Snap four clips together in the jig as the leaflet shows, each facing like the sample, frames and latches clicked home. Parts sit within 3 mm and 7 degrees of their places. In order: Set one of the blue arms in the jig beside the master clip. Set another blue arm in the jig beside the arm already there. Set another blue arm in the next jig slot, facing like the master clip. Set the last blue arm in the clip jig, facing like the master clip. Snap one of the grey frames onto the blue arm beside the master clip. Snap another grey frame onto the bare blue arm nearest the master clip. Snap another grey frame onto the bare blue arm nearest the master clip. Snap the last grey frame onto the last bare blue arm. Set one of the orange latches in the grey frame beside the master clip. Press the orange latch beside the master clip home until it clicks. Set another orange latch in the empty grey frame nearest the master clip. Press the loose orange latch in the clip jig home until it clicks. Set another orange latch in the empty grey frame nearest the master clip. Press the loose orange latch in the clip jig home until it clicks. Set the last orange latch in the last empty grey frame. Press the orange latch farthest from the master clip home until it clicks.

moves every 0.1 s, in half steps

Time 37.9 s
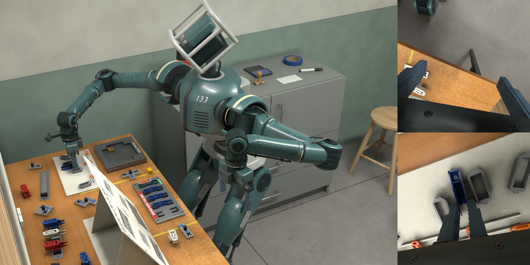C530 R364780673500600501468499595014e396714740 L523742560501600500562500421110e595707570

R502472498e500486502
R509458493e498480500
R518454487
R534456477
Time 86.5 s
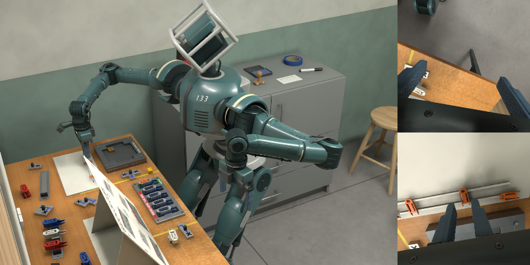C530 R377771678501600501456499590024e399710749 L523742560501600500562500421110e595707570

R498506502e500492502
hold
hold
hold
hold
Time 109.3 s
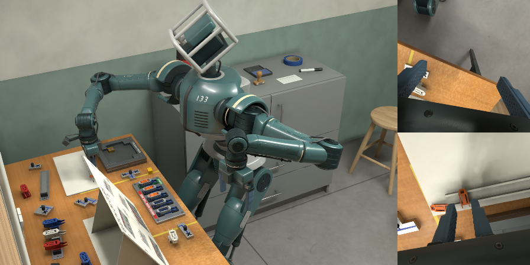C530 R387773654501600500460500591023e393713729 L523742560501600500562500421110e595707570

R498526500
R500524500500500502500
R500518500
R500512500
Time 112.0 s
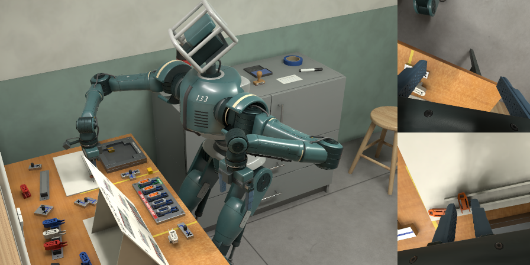C530 R387777654500600500459500591023e393714728 L523742560501600500562500421110e595707570

R500512500
R500510500
hold
R500504500
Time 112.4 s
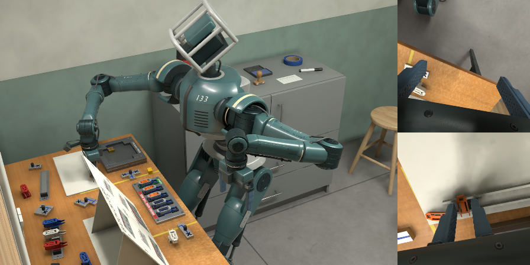C530 R387779654500600500459500591023e393715728 L523742560501600500562500421110e595707570

R500500500500502500488
R500500500
hold
hold
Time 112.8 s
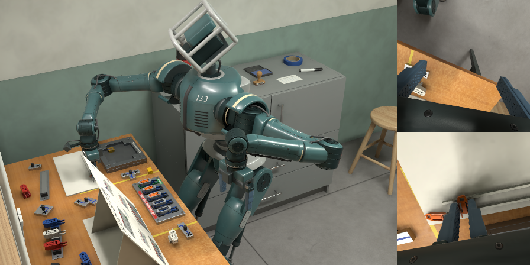C530 R387779654500600500460500592014e393715728 L523742560501600500562500421110e595707570

hold
hold
R500488500
R502474498
R507462495
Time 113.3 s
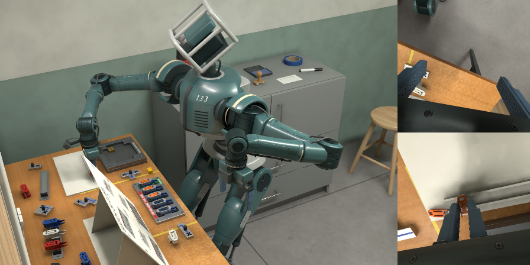C530 R388776654500600500460500592014e393714728 L523742560501600500562500421110e595707570

R516456488
R534458475
R550464465502498500500
R566474452
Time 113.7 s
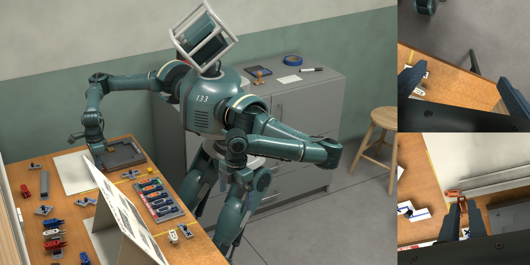C530 R396767648499600501460499591014e392711724 L523742560501600500562500421110e595707570

R582482442
R593490434500498498500e498494419
R600496429
R602500427500498500500
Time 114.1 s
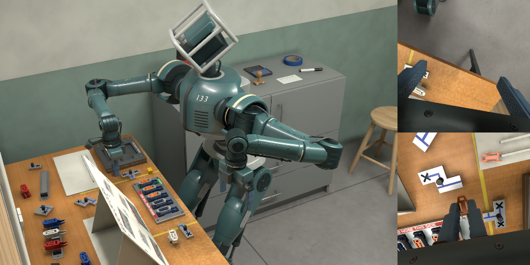C530 R416765632500600501459499591014e391710706 L523742560501600500562500421110e595707570

R601500427
R602500427500498500500
R602502427
R602504427500498498500
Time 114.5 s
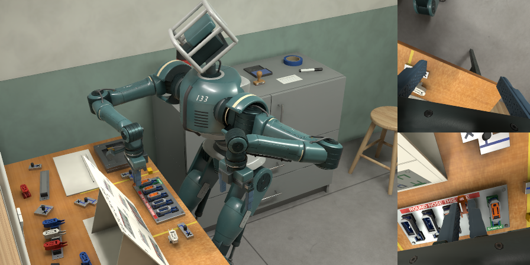C530 R438765616499600501457498590014e398712682 L523742560501600500562500421110e595707570

R596508430
R582516440500498500500
R566522454
R539522472
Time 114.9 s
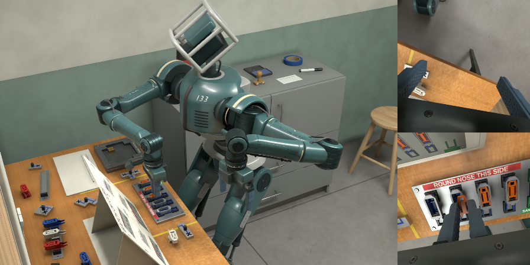C530 R454769604499600502456498590014e409714664 L523742560501600500562500421110e595707570

R516520486
R505514497
hold
hold
hold
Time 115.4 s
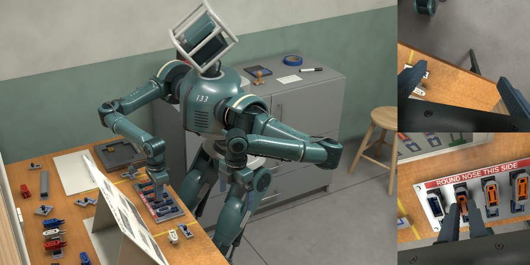C530 R455772603499600502457498590014e411715663 L523742560501600500562500421110e595707570

R500500500
hold
R498504500
R498508500
R498510500
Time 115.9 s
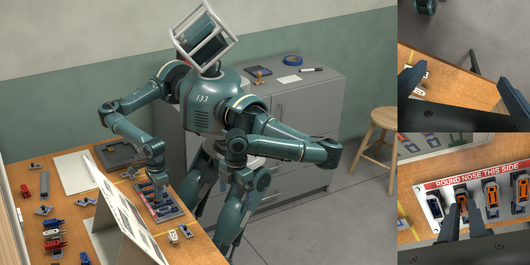C530 R455773603499600502457498590014e411716663 L523742560501600500562500421110e595707570

R500508500
R500508500
R500510498
R500510498
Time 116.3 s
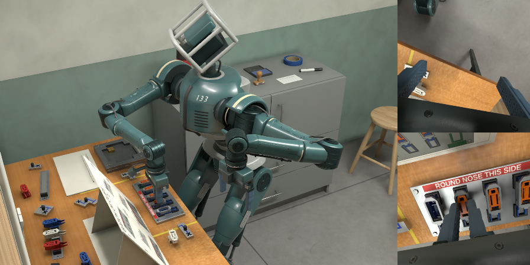C530 R455775603499600502457498590014e411717663 L523742560501600500562500421110e595707570

R500508500
hold
hold
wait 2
R500500500500500500506
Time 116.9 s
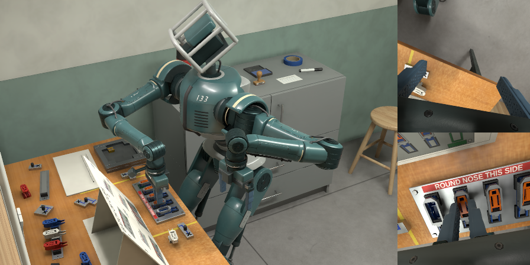C530 R455775603499600501456498590014e411717663 L523742560501600500562500421110e595707570

R500498500
R500496500
R500492500
hold
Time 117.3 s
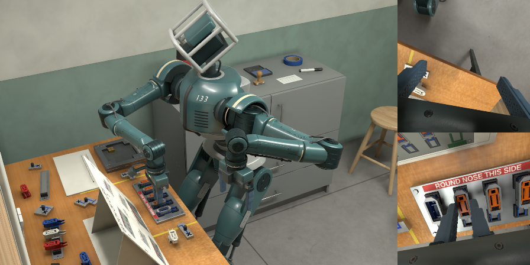C530 R455774603499600501456498590020e411717663 L523742560501600500562500421110e595707570

R500496500500502500500
R498498500500502500487
hold
hold
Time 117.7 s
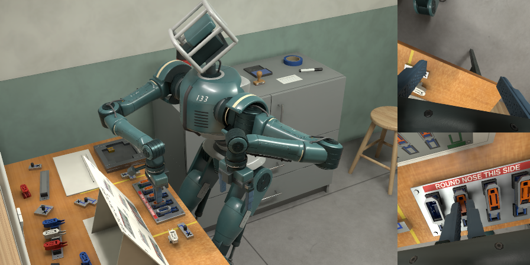C530 R455774603499600501457498590006e411716663 L523742560501600500562500421110e595707570

hold
hold
R502506500
R502510500
R500512500
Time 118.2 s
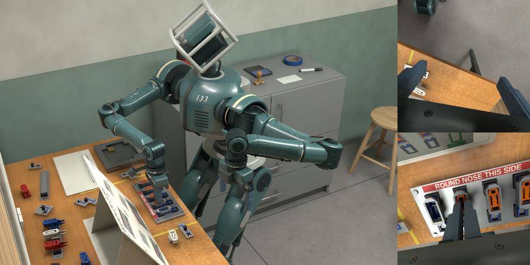C530 R455775603499600501457498590004e411717663 L523742560501600500562500421110e595707570

R498512500
R498518502
R498524502500500500500
R497528504
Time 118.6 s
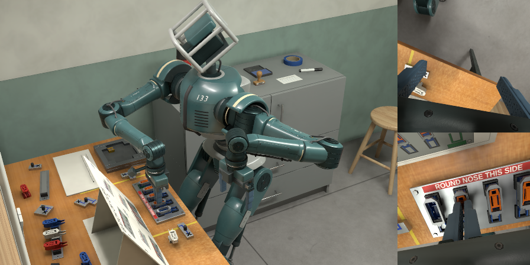C530 R455775603499600500457499590004e411717663 L523742561501600500562500421110e595707570

R497534504
hold
hold
R498518502
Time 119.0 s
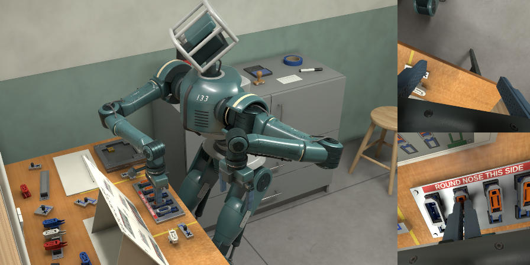C530 R455775603499600500457500590004e411717663 L523742561501600500562500421110e595707570

R500504502
R500492500
R500478502
R497456508500498500500
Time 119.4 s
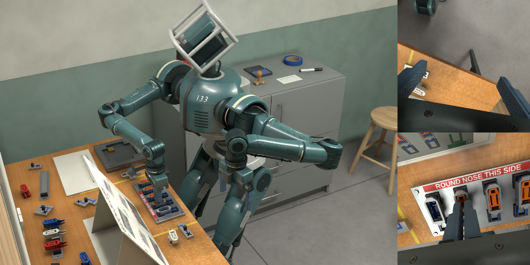C530 R455773603499600501457499590004e411716663 L523742560501600500562500421110e595707570

R491448517500494500520
R481462533502484502500
R470482550504472503500
R451496569508456501500
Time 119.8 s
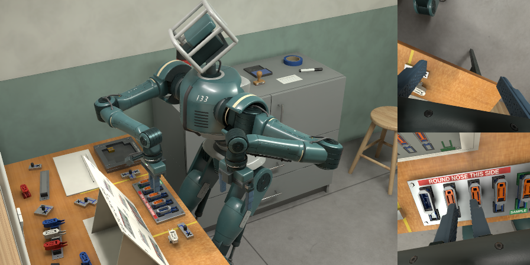C530 R451765610498600502447497585024e406712668 L523742560501600500562500421110e595707570

R430500582510442500500
R413502588512432500500
R406500585512428498500
R401500576512428498500
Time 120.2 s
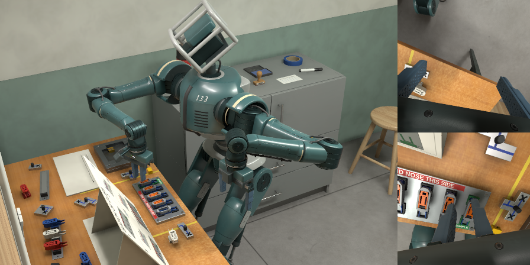C530 R434765628497600509414493550024e396710687 L523742560501600500562500421110e595707570

R394500569515426496500
R388502557515426494500
R388502545513430494500
R397500526513438494500
